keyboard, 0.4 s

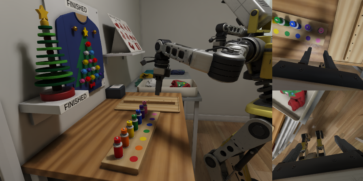R 595 111 1134, 0 100 0, 82 0 58, 110. L 96 210 716, -12 99 4, 31 0 95, 40. Base. Camera 356, -1 27 96, 100 5 0

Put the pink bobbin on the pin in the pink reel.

L> d34 r18 s10 z70
